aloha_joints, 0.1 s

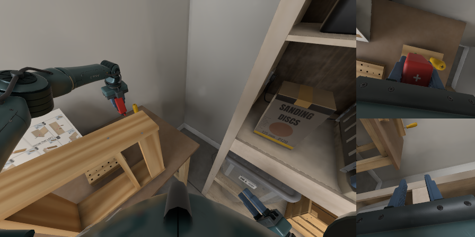R joints -52 7 19 112 -46 51 -34, 251 -249 125, 87 50 1, 0 -1 100, 40. L joints 97 24 -118 40 -81 72 -116, 671 335 248, 18 21 -96, 74 -67 0, 42. Torso joints 480. Base. Head 0 42. Camera 113 0 634, 74 0 -67, 0 -100 0
[1.686, 0.411, -2.064, 0.693, -1.409, 1.249, -2.027, 0.38, -0.906, 0.117, 0.329, 1.963, -0.803, 0.896, -0.585, 0.36, 0.480, 0.000, 0.000, 0.000, -0.001, 0.735]

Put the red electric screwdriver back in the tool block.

[1.686, 0.412, -2.064, 0.694, -1.409, 1.248, -2.026, 0.29, -0.906, 0.117, 0.330, 1.962, -0.802, 0.897, -0.586, 0.36, 0.480, 0.000, 0.000, 0.000, -0.001, 0.735]
